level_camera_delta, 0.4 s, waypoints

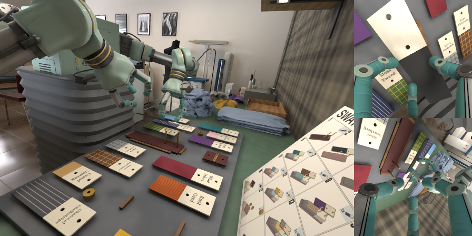R -108 109 478, 34 64 69, 28 -76 58, 37, tips 0 -26 147, 23 13 147, -23 13 146. L -22 218 615, -17 93 -33, -34 -37 -86, 60, tips 0 40 146, 31 -20 146, -31 -20 146. Base. Camera 330, 3 34 94, 100 -8 0

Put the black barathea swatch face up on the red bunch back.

R504520531500500500501t500500500i500500500m500500500 L517492487477504509496t500498500i499502500m501502500 B500500500
